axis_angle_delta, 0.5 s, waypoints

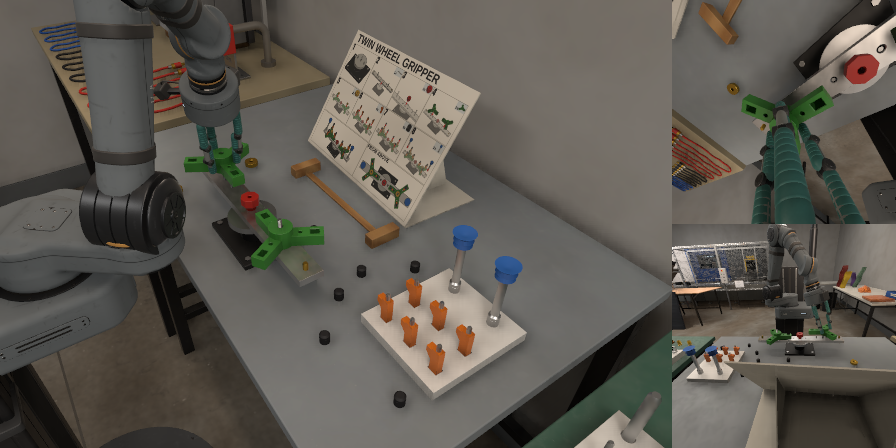R 409 189 980, 11 32 -94, 3 -95 -31, 46. Base. Camera 106 -686 1523, 43 65 -63, 83 -56 0

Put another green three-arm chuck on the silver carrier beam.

position: 0.0 -0.1 -1.1; gripper: 3.0
